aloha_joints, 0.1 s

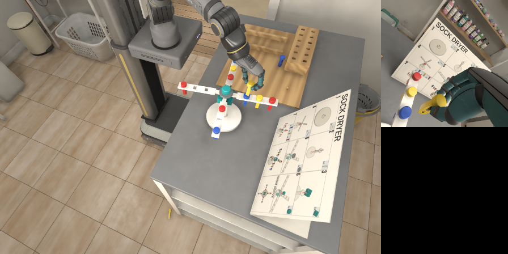R joints 51 26 23 77 0 44 -17, 535 -272 1119, 0 0 -100, 96 -28 0, 17, tips 13 25 104, 18 55 106, 4 53 105. Torso joints 587. Base. Camera 595 -787 1717, -26 43 -87, 91 40 -7
[0.894, 0.450, 0.406, 1.336, 0.002, 0.767, -0.295, 0.21, 0.013, 0.025, 0.104, 0.018, 0.055, 0.106, 0.004, 0.053, 0.105, 0.587, 0.000, 0.000, 0.000]

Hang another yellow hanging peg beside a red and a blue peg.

[1.042, 0.492, 0.415, 1.303, 0.081, 0.791, -0.466, 0.02, 0.015, 0.032, 0.102, 0.018, 0.049, 0.104, 0.004, 0.052, 0.105, 0.587, 0.000, 0.000, 0.000]
